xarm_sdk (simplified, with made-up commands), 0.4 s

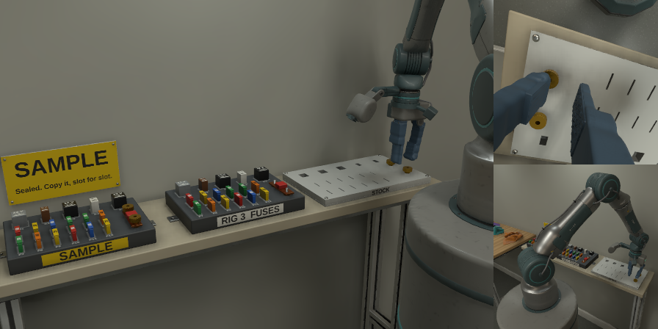R 482 -319 45, 0 7 -100, 18 98 7, 30. Base. Camera -322 745 489, 76 -56 -34, -59 -80 -2
arm.set_servo_cartesian([482.3, -319.2, 44.7, 176.3, -0.4, 169.3])
arm.set_gripper_position(281)
base.move(0.0, 0.0, 0.0)

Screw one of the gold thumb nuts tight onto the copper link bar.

arm.set_servo_cartesian([479.0, -333.5, 33.3, 176.8, -0.3, 169.3])
base.move(0.0, -0.1, 0.0)
